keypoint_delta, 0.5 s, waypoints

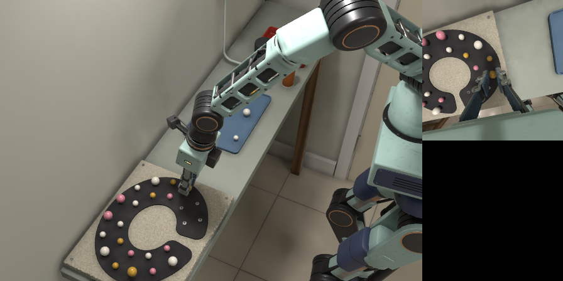R -57 1058 823, -19 98 9, 45 0 89, 19. Base. Camera 1108, 0 74 67, 100 0 0

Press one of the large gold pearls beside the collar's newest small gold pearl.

R500517500509501516491501482 B500500500
